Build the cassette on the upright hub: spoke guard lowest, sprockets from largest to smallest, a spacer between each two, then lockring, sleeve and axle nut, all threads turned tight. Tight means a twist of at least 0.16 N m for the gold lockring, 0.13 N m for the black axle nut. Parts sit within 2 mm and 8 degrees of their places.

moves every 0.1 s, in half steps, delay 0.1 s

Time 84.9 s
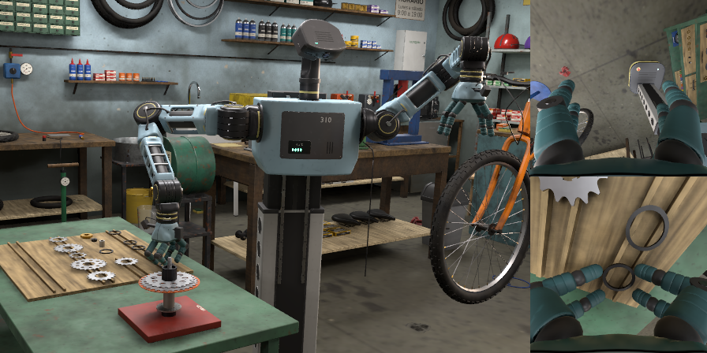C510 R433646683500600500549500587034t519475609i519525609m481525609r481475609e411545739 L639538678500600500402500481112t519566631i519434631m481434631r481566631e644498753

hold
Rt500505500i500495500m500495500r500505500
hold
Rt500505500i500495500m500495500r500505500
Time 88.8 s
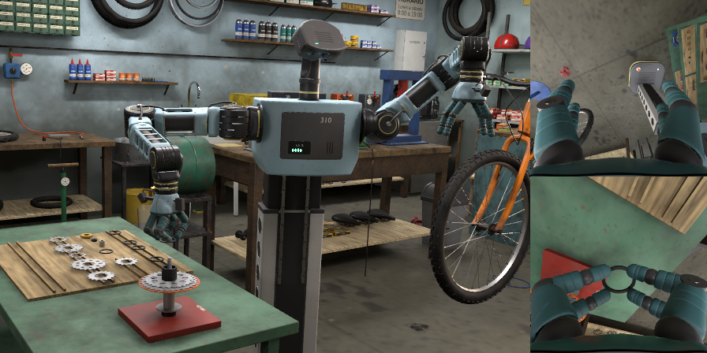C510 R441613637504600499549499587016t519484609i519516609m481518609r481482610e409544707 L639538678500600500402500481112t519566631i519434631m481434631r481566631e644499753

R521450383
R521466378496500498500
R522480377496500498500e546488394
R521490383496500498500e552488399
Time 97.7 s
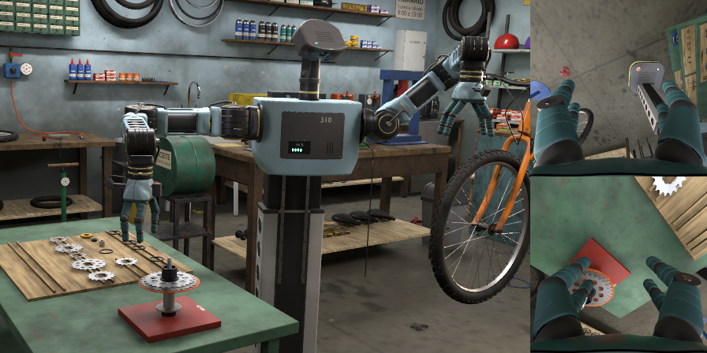C510 R423604625500600499513501599075t519454631i519545631m481546632r481453632e410543700 L639538678500600500402500481112t519566631i519434631m481434631r481566631e645499753

R415542607503462501500i500503500
R416544606502462499500
R416546606502462499500
R415546604500462500500
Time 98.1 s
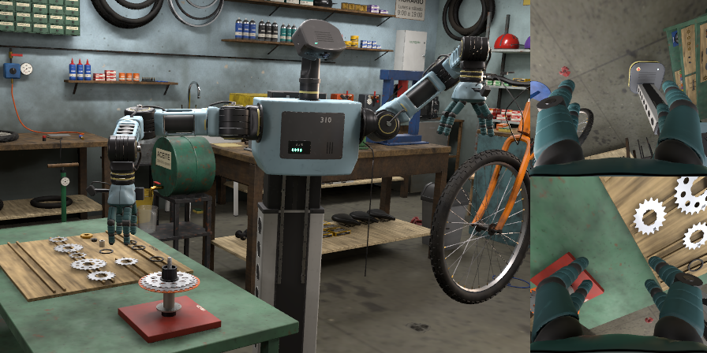C510 R408612642501600500491500600079t519452631i519548631m481547631r481452631e408546718 L638538678500600500402500481112t519566631i519434631m481434631r481566631e645499753

R413546605501462502500e506510585
R416546606501462502500e511508584
R416544606501460502500e514508578
R419544602501462502500e515502568
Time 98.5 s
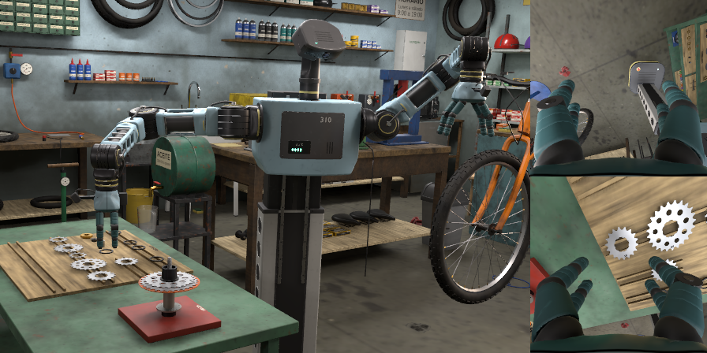C510 R394620659501600500469500595079t519452631i519548631m481547631r481452631e410547732 L638538678500600500402500481112t519566631i519434631m481434631r481566631e644499753

R423542597501464502500e515506556
R432542585501468502500
R442542571500472500500
R456542554498476501500
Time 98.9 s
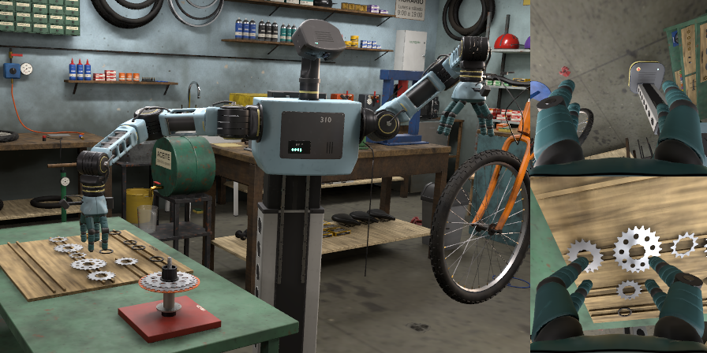C510 R382627674500600500451500587079t519452631i519548631m481547631r481452631e412548740 L638538678500600500402500481112t519566631i519434631m481434631r481566631e645498753

R472544535498482501500
R486536520499486503500
R495522508
hold
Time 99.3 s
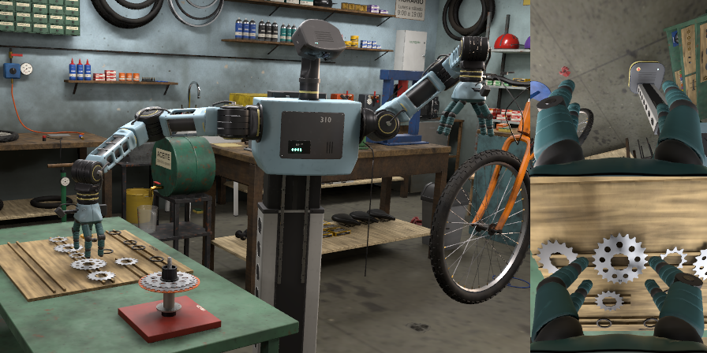C510 R378634679500600500443500582079t519452631i519548631m481547631r481452631e412548740 L638538678500600500402500481112t519566631i519434631m481434631r481566631e645498753

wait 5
R503498501
hold
hold
hold
R502510499
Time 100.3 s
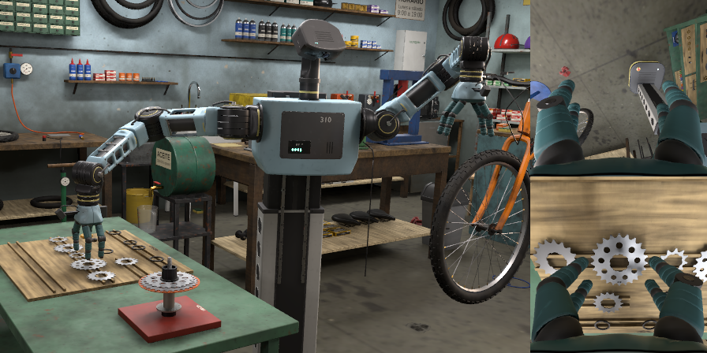C510 R378634679499600500443500582079t519452631i519548631m481547631r481452631e412548740 L638538678500600500402500481112t519566631i519434631m481434631r481566631e645498753

R503524501
R503534501e497516488
R501534502
R500530500499500498500
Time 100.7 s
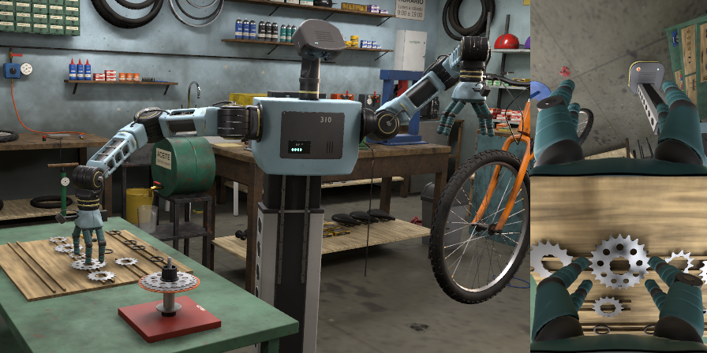C510 R379639678500600500443500582079t519452631i519548631m481547631r481452631e412550739 L638538678500600500402500481112t519566631i519434631m481434631r481566631e645498753

R501522502
R501514502
hold
Rm500501500
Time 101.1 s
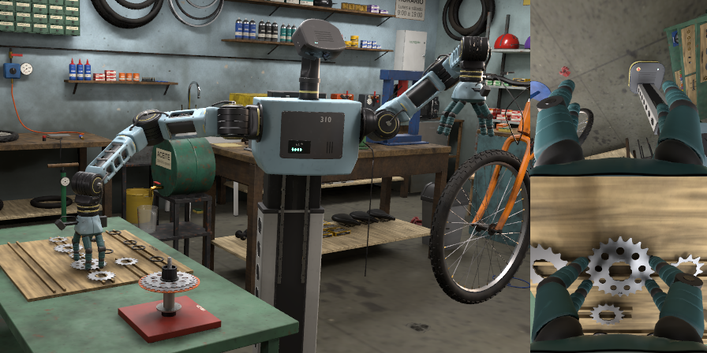C510 R379641678500600500443500582079t519452631i519548631m481548631r481452631e411551738 L639538678500600500402500481112t519566631i519434631m481434631r481566631e645498753

Rt500505500i500495500m500495500r500505500
Rt500502500i500497500m500497500r500503500
Rt500507500i500488500m500488500r500512500
Rt500513499i500480499m500479499r500520499
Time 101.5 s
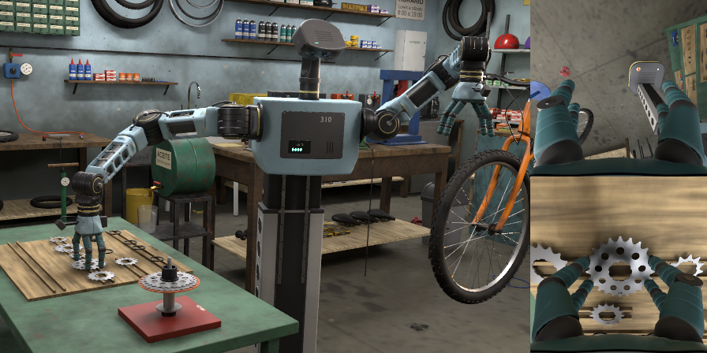C510 R379641678500600500443500582073t519455631i519545631m481545631r481456631e411551738 L639538678500600500402500481112t519566631i519434631m481434631r481566631e645498753

Rt500515499i500477498m500477498r500522498
Rt500514499i500478498m500477498r500522498
hold
R501496502
R501492502
R501484502
R501478502
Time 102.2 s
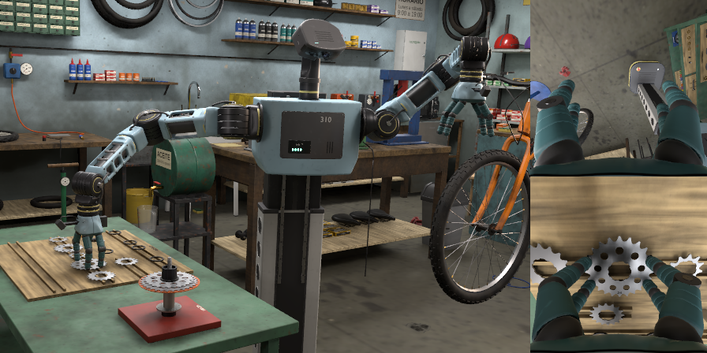C510 R379641678500600500443500582070t519457631i519544631m481544631r481457631e411550738 L638538678500600500402500481112t519566631i519434631m481434631r481566631e645498753

R501472502
R501470502
R500476500
hold
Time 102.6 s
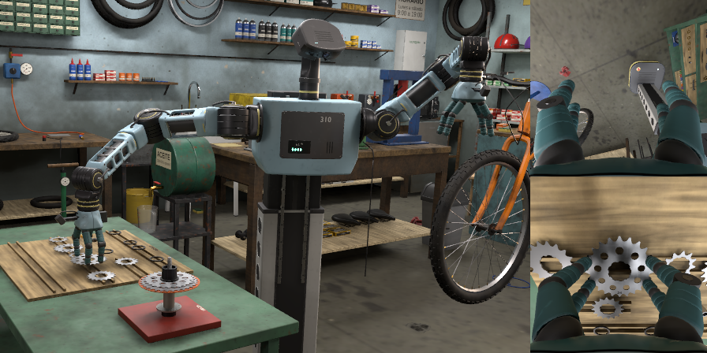C510 R379636679500600500443500582070t519457631i519544631m481544631r481457631e412549740 L638538678500600500402500481112t519566631i519434631m481434631r481566631e645498753

hold
hold
R512490488
R524482474502500499500
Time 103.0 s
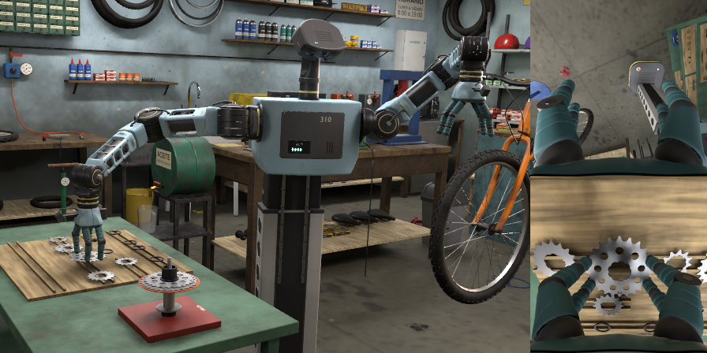C510 R379635678500600500443500582070t519457631i519544631m481544631r481457631e412549740 L638538678500600500402500481112t519566631i519434631m481434631r481566631e645498753

R537472457e494498482
R544468448e492498475
R548466444502502499500e493502472
R550464443501502497500
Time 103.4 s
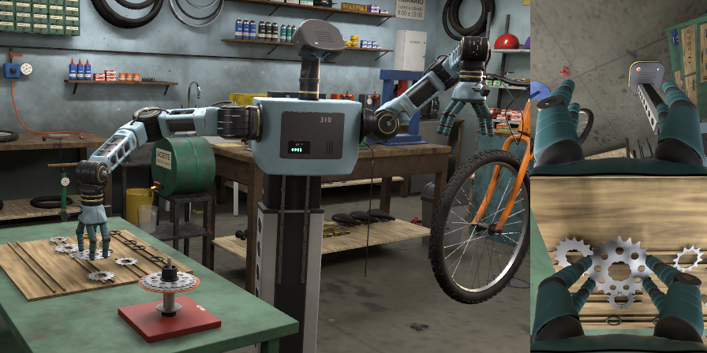C510 R385631670501600501443500582070t519457631i519543631m481544631r481457631e411548736 L638538678500600500402500481112t519566631i519434631m481434631r481566631e644498753

R550464443
R548464444501500497500
R548464444502500496500
R550464443
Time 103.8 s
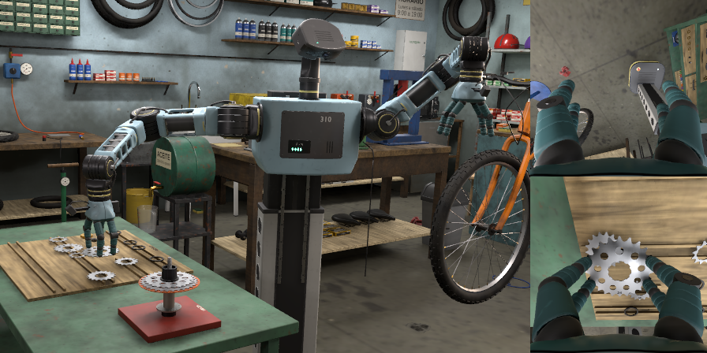C510 R393625660502600502443500582070t519457631i519543631m481544631r481457631e409547730 L638538678500600500402500481112t519566631i519434631m481434631r481566631e645498753

R550464443
R550464443501500497500e495498456
R548464444501500497500e497502455
R548464444
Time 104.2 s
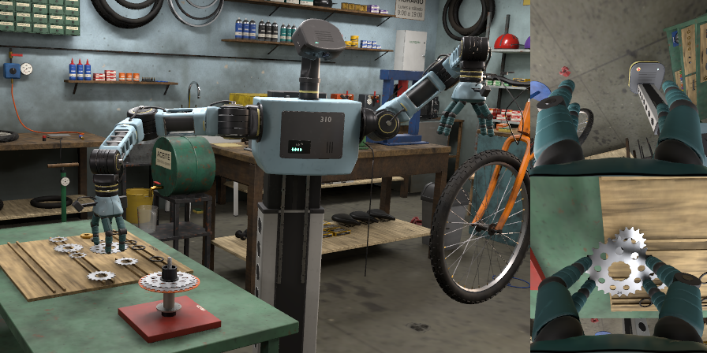C510 R401619650504600503444500583070t519457631i519543631m481544631r481457631e408547723 L638538678500600500402500481112t519566631i519434631m481434631r481566631e645498753

R548464444501500497500
R550464443501500497500
R550464443
R548464444501500497500
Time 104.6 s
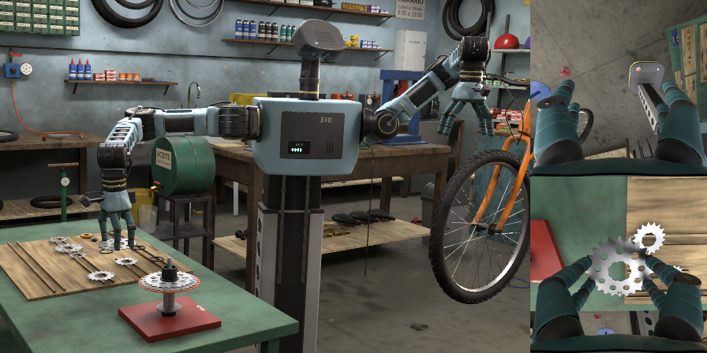C510 R409613640505600503444500583070t519457631i519543631m481544631r481457631e408546714 L638538678500600500402500481112t519566631i519434631m481434631r481566631e644498753

R549464445
R548462444501500497500
R548462444501500497500
R550464443501500497500
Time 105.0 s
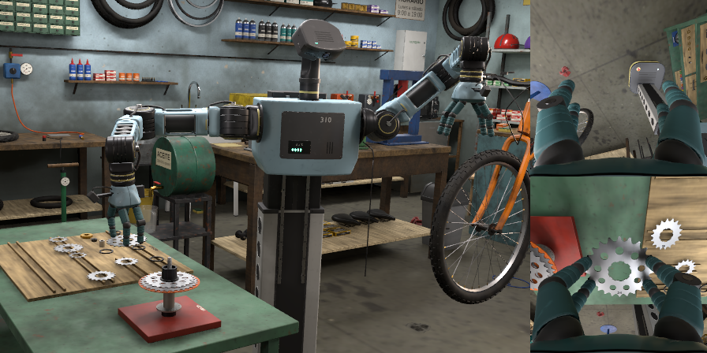C510 R417607631506600504444500583070t519457631i519543631m481544631r481457631e410544704 L638538678500600500402500481112t519566631i519434631m481434631r481566631e645498753

R550466443501502497500
R551468444
R550472443501500497500
R551476442501500497500
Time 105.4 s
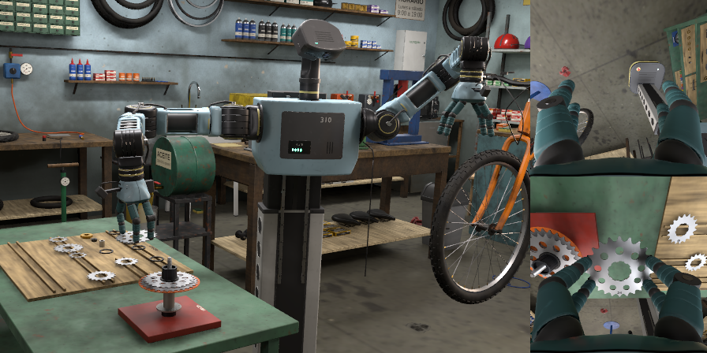C510 R425602621508600505444500583070t519457631i519543631m481544631r481457631e413542694 L639538678500600500402500481112t519566631i519434631m481434631r481566631e645498753

R552482439
R554488438
R554492438501500497500e542488431
R554494438e547484430
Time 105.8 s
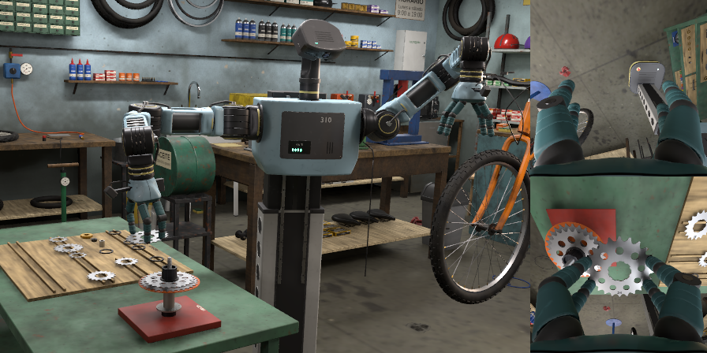C510 R435600609510599507444500583070t519457631i519543631m481544631r481457631e418540682 L639538678500600500402500481112t519566631i519434631m481434631r481566631e645499753

R552494439e549488434
R552496439499500498500
R550506443499500498500
R545518450501500497500
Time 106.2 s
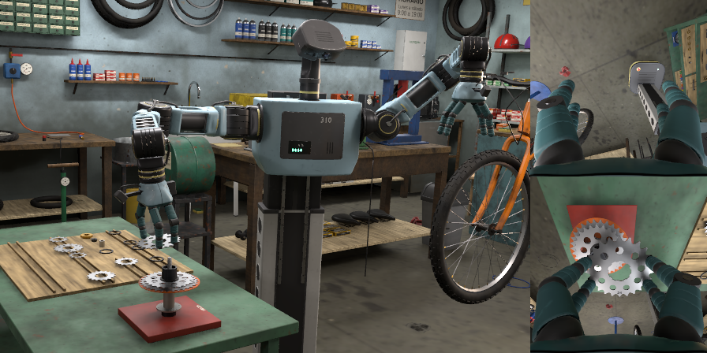C510 R444600598511599507444500583070t519457631i519543631m481544631r481457631e427539671 L639538678500600500402500481112t519566631i519434631m481434631r481566631e645499753

R535534461
R524546474
R513550487
R505546497
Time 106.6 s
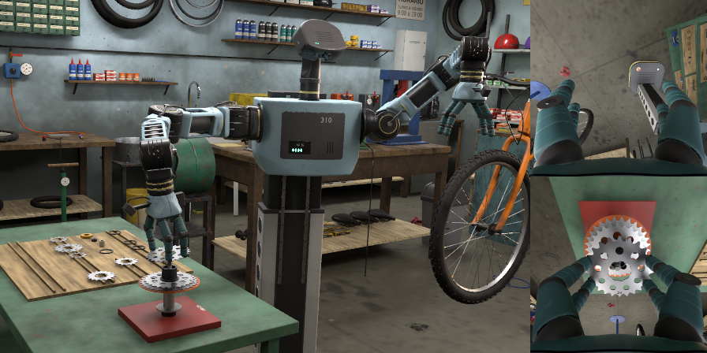C510 R448607593511599508444500583070t519457631i519543631m481544631r481457631e434541665 L639538678500600500402500481112t519566631i519434631m481434631r481566631e645499753

R501530502
hold
hold
hold
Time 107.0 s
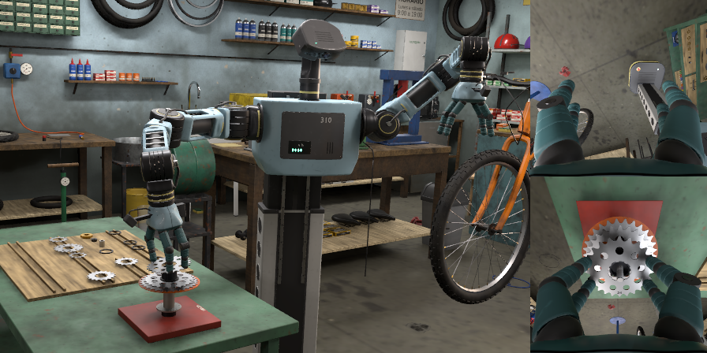C510 R448611593511599507444500583070t519457631i519543631m481544631r481457631e434543665 L639538678500600500402500481112t519566631i519434631m481434631r481566631e645499753

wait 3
R499498503
hold
hold
R499502503500502500500
R499506505
R500508504
R500506504
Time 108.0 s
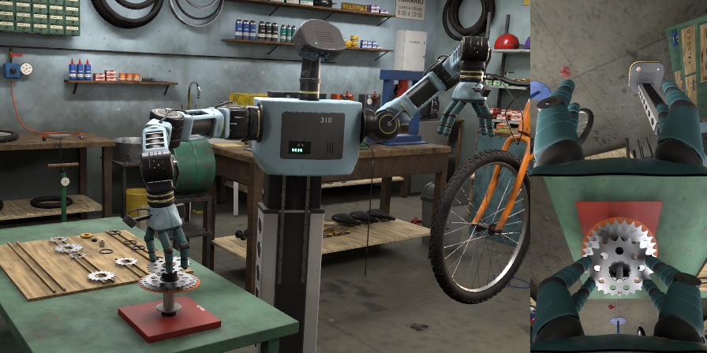C510 R448612594511599507445500583070t519457631i519543631m481544631r481457631e434543665 L639538678500600500402500481112t519566631i519434631m481434631r481566631e645499753

R502504503
R505500504
R504500507497500507500
R504500507493500511500
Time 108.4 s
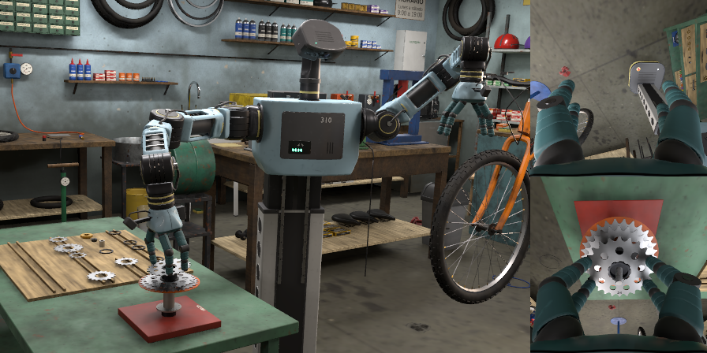C510 R448613594511599507445500584070t519457631i519543631m481544631r481457631e434543665 L639538678500600500402500481112t519566631i519434631m481434631r481566631e645499753

R504500507490500518500
R504500507488500519500
R503500505
R502500503494500506500
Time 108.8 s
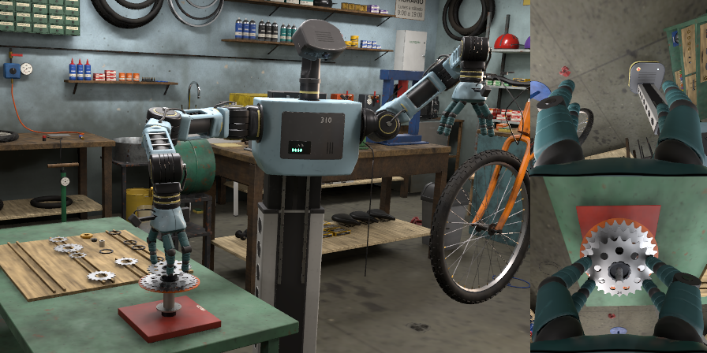C510 R448613594502600501445500584070t519457631i519543631m481544631r481457631e431542667 L639538678500600500402500481112t519566631i519434631m481434631r481566631e645499753

hold
hold
hold
R499508503
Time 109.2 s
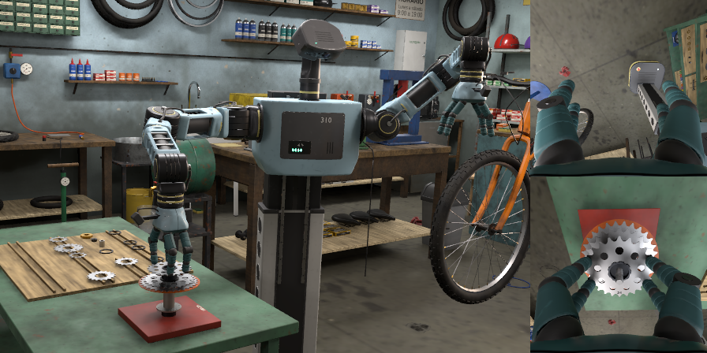C510 R448613594500600500445500584070t519457631i519543631m481544631r481457631e431542667 L639538678500600500402500481112t519566631i519434631m481434631r481566631e645499753

R499520503
R499526503
R499526503
R500518504t500509500i500484499m500484499r500516499
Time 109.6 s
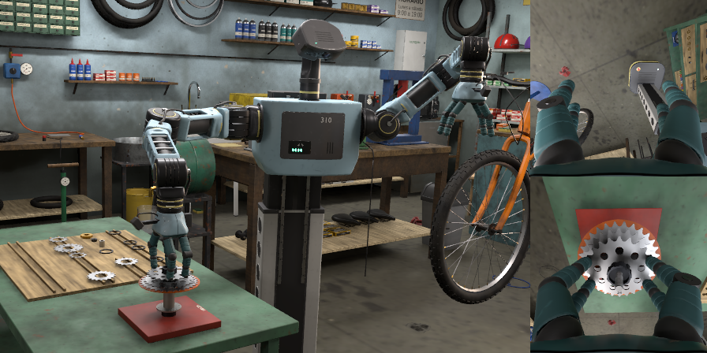C510 R448617594500600500445500584070t519457631i519543631m481544631r481457631e431544667 L639538678500600500402500481112t519566631i519434631m481434631r481566631e645499753

Rt500501500i500496500m500495500r500504500
Rt500496500i500504500m500504500r500496500
Rt500495500i500505500m500505500r500495500
Rt500495500i500506500r500494500
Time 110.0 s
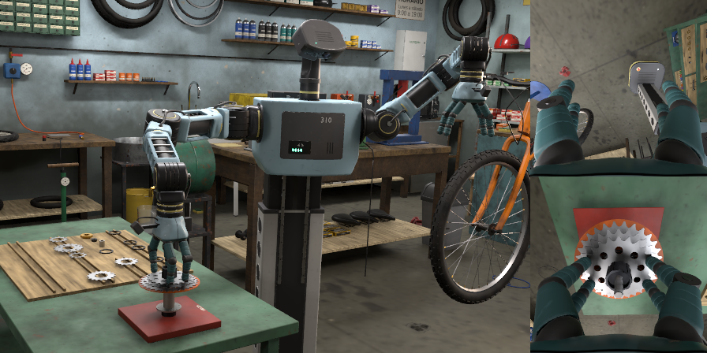C510 R448618594500600500445500584075t519454631i519545631m481545631r481455631e431544667 L639538678500600500402500481112t519566631i519434631m481434631r481566631e645499753

Ri500503500r500497500
Rt500499500
R500496500
R500486500
R501474502
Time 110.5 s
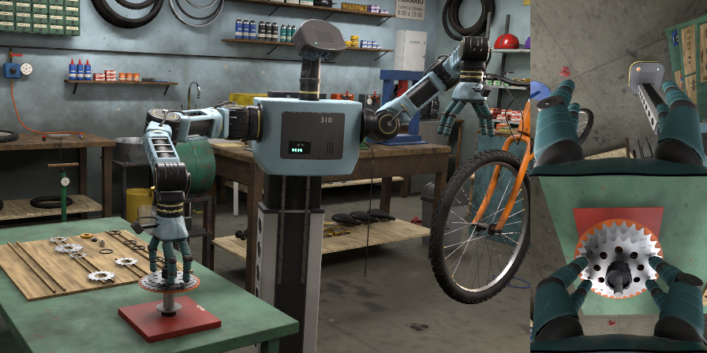C510 R448618594500600500445500584080t519452631i519548631m481548631r481452631e432544667 L639538678500600500402500481112t519566631i519434631m481434631r481566631e645499753

R499458503
R499446503
R499436503
R499434503
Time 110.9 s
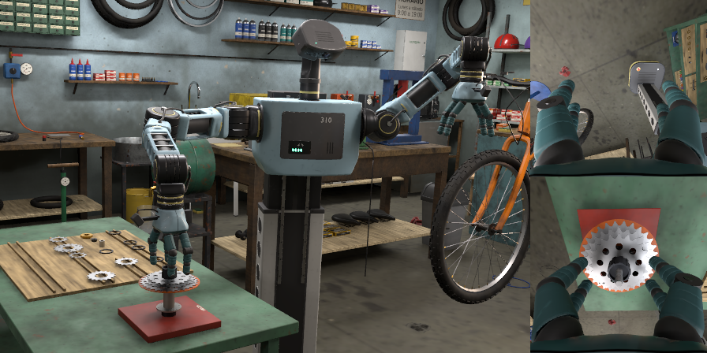C510 R448611594500600500445501584080t519452631i519548631m481548631r481452631e430541668 L639538678500600500402500481112t519566631i519434631m481434631r481566631e645499753

R501438502e502474499
R501446502
R501464502
hold
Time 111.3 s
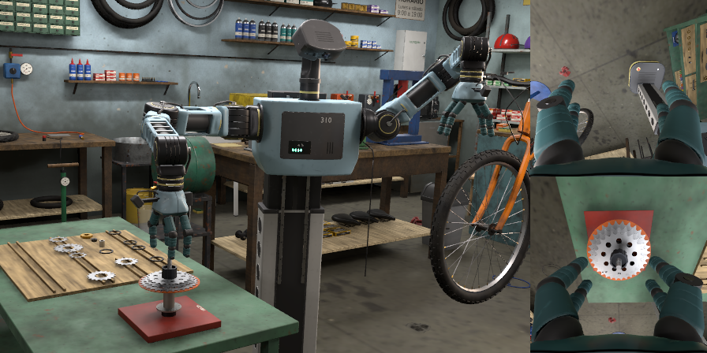C510 R448602594501600499445501584080t519452631i519548631m481548631r481452631e430538669 L639538678500600500402500481112t519566631i519434631m481434631r481566631e644499753

hold
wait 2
Rt500499500i500501500m500501500r500499500
Rt500495501i500505501m500505501r500495501
Rt500489501i500512501m500512501r500488501
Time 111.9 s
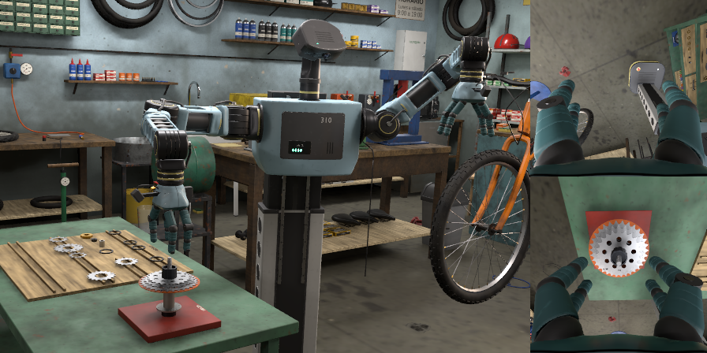C510 R448600594501600500445500584083t519450631i519550632m481550631r481450632e430537669 L639538678500600500402500481112t519566631i519434631m481434631r481566631e645499753

Rt500485500i500515500m500515500r500485500
Rt500488499i500513499m500513499r500487499
hold
Rr500497499
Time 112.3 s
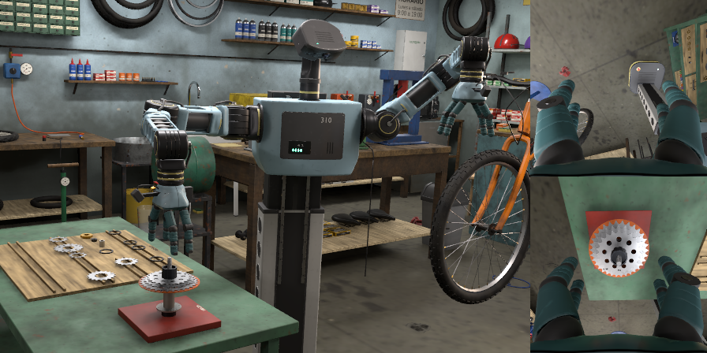C510 R448600594500600500445500584112t519435631i519564632m481564631r481436632e430537669 L639538678500600500402500481112t519566631i519434631m481434631r481566631e645499753

hold
hold
R495498519t500512500i500488500m500488500r500512500
R491500540
R483500566t500511500i500489500m500489500r500511500
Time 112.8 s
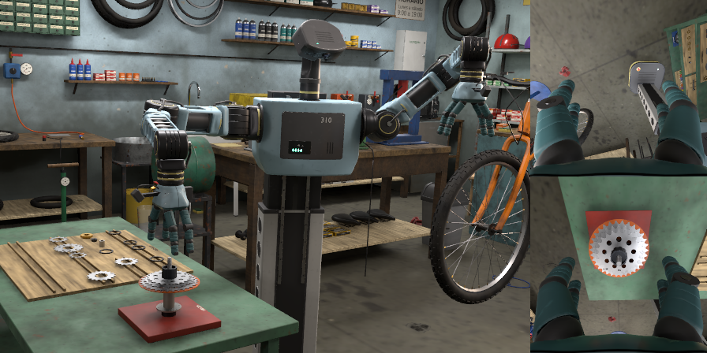C510 R448600596500600500445500584098t519443632i519558632m481558632r481443632e428537671 L639538678500600500402500481112t519566631i519434631m481434631r481566631e645499753

R479500587t500511499i500490499m500490499r500510499
R473502607t500511498i500489500m500489500r500511500
R470504622t500511492i500489496m500489495r500511494
R468510631503502501500t500516484i500489488m500488488r500512487
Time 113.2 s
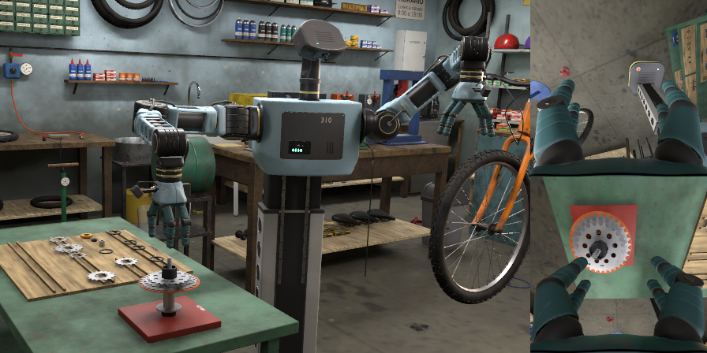C510 R445601609500600499445501584076t519455630i519547631m481547631r481453631e417539684 L639538678500600500402500481112t519566631i519434631m481434631r481566631e645499753

R468520633t500515483i500484482m500483482r500516482
R468534631t500512487i500486484m500486484r500514485
R470546630t500504495i500489488m500489488r500510489
R470554625t500502497i500496495m500496495r500504495e482532618
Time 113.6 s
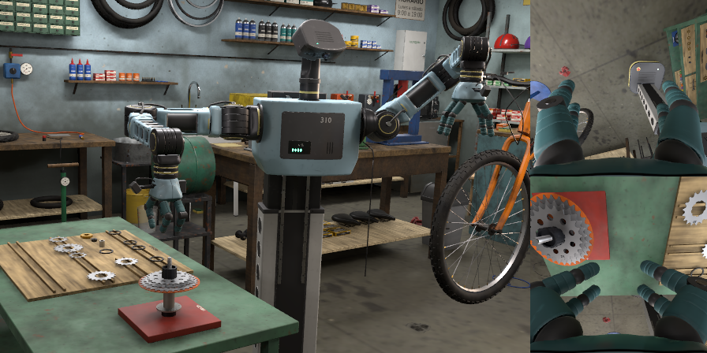C510 R439605633500600499446501584039t519473611i519529613m481528613r481472613e410544704 L639538678500600500402500481112t519566631i519434631m481434631r481566631e644499753

R469558623t500502498i500497497m500497497r500502497e490530620
R468560622503502498500t500501500i500499500m500499500r500501500
R465564621t500503499i500494498m500494498r500505498
R457564616t500501499i500498499m500498499r500502499
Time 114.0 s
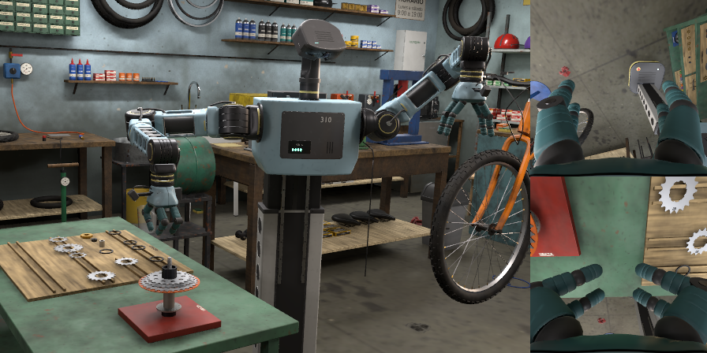C510 R434614651500600500446500584035t519475610i519526611m481526610r481474610e409548725 L639538678500600500402500481112t519566631i519434631m481434631r481566631e645498753

R449564610t500504497i500495497m500495497r500506497e522500611
R436562601t500499500i500502500m500502500r500498500e527502600
R427560592501502502500i500502500
R424554583r500497501
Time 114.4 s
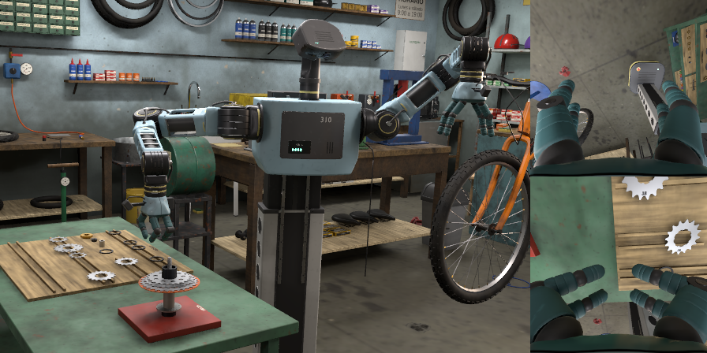C510 R425625669501600500446500584030t519477609i519523609m481523609r481477609e413549743 L639538678500600500402500481112t519566631i519434631m481434631r481566631e644498753

R428546575
R441538565
R453530558e513472530
R471524550e506462518
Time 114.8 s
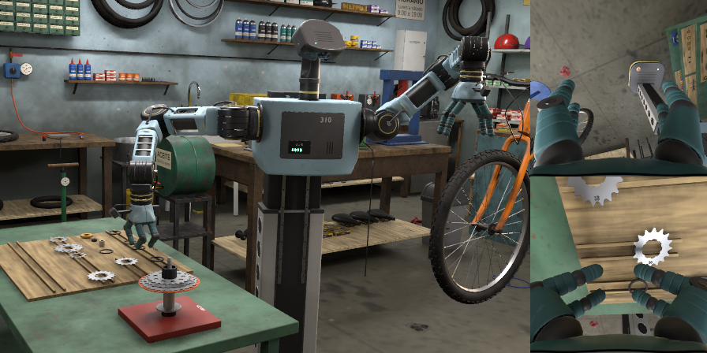C510 R414633681500600500447500585033t519475609i519525609m481525609r481475609e416546751 L639538678500600500402500481112t519566631i519434631m481434631r481566631e644499753

R490518546e504456507
R512514544e505454509
R532512542e504452502
R548510541500502500500e505452504
